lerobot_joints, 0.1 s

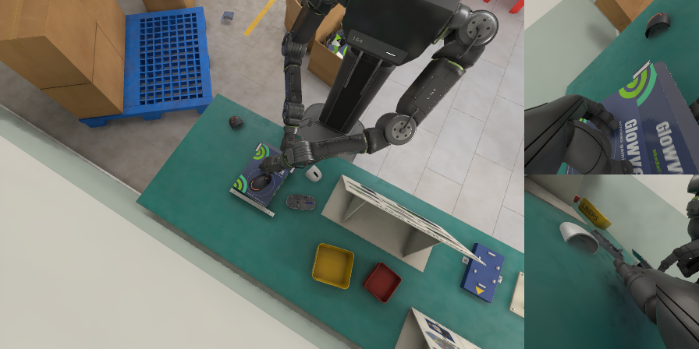R joints -3 20 -29 101 3 -31 16, 468 -93 757, 32 13 -94, 87 36 34, 25, tips 46 87 63, 22 121 81, 5 129 86, -15 121 82, -34 103 71. L joints 58 -1 -74 53 60 -45 -22, 578 -123 839, 13 4 -99, -37 93 -1, 41, tips 13 -13 105, 20 -66 106, 5 -66 105, -8 -34 55, -18 -33 50. Torso joints 764. Base. Camera 868 10 1776, -26 -16 -95, -51 86 -1
{"right_j1.pos": -3.4, "right_j2.pos": 20.1, "right_j3.pos": -28.9, "right_j4.pos": 100.5, "right_j5.pos": 2.5, "right_j6.pos": -31.4, "right_j7.pos": 15.7, "right_grip.pos": 31, "right_thumb_x.pos": 46.4, "right_thumb_y.pos": 87.4, "right_thumb_z.pos": 62.6, "right_index_x.pos": 22.2, "right_index_y.pos": 121.1, "right_index_z.pos": 81.0, "right_middle_x.pos": 4.8, "right_middle_y.pos": 128.6, "right_middle_z.pos": 85.9, "right_ring_x.pos": -14.7, "right_ring_y.pos": 120.9, "right_ring_z.pos": 82.4, "right_little_x.pos": -34.0, "right_little_y.pos": 103.4, "right_little_z.pos": 71.2, "left_j1.pos": 57.8, "left_j2.pos": -1.3, "left_j3.pos": -73.8, "left_j4.pos": 52.9, "left_j5.pos": 60.1, "left_j6.pos": -45.0, "left_j7.pos": -21.8, "left_grip.pos": 50, "left_thumb_x.pos": 12.7, "left_thumb_y.pos": -12.5, "left_thumb_z.pos": 104.5, "left_index_x.pos": 20.1, "left_index_y.pos": -65.5, "left_index_z.pos": 105.5, "left_middle_x.pos": 5.3, "left_middle_y.pos": -65.8, "left_middle_z.pos": 105.4, "left_ring_x.pos": -8.0, "left_ring_y.pos": -33.5, "left_ring_z.pos": 55.3, "left_little_x.pos": -17.9, "left_little_y.pos": -32.8, "left_little_z.pos": 49.9, "t1.pos": 764.5, "forward.pos": 0.0, "left.pos": 0.0, "turn_left.pos": 0.0}

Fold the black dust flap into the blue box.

{"right_j1.pos": -0.7, "right_j2.pos": 21.3, "right_j3.pos": -29.3, "right_j4.pos": 98.1, "right_j5.pos": 5.2, "right_j6.pos": -30.7, "right_j7.pos": 15.4, "right_grip.pos": 31, "right_thumb_x.pos": 46.6, "right_thumb_y.pos": 86.7, "right_thumb_z.pos": 62.6, "right_index_x.pos": 22.2, "right_index_y.pos": 122.1, "right_index_z.pos": 80.3, "right_middle_x.pos": 4.1, "right_middle_y.pos": 128.7, "right_middle_z.pos": 85.7, "right_ring_x.pos": -14.7, "right_ring_y.pos": 121.9, "right_ring_z.pos": 81.4, "right_little_x.pos": -34.0, "right_little_y.pos": 103.5, "right_little_z.pos": 71.2, "left_j1.pos": 57.8, "left_j2.pos": -1.6, "left_j3.pos": -74.0, "left_j4.pos": 52.4, "left_j5.pos": 60.1, "left_j6.pos": -45.0, "left_j7.pos": -22.0, "left_grip.pos": 51, "left_thumb_x.pos": 12.8, "left_thumb_y.pos": -12.0, "left_thumb_z.pos": 104.5, "left_index_x.pos": 19.8, "left_index_y.pos": -66.4, "left_index_z.pos": 104.9, "left_middle_x.pos": 5.2, "left_middle_y.pos": -65.2, "left_middle_z.pos": 105.4, "left_ring_x.pos": -8.1, "left_ring_y.pos": -33.5, "left_ring_z.pos": 55.2, "left_little_x.pos": -17.4, "left_little_y.pos": -32.9, "left_little_z.pos": 49.2, "t1.pos": 764.3, "forward.pos": 0.1, "left.pos": -0.1, "turn_left.pos": 0.0}
